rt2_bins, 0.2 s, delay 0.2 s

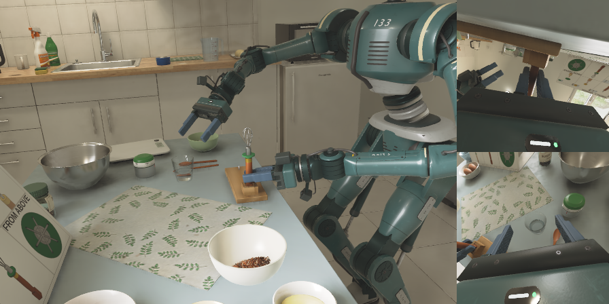R 638 -87 129, 75 33 -57, 41 -91 1, 87. L 560 117 59, 83 -53 -18, 53 85 0, 16. Base. Camera 916 936 450, -33 -88 -34, -93 37 -5

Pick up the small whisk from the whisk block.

0 128 128 128 128 128 128 53 125 139 139 128 128 128 254 128 128 128
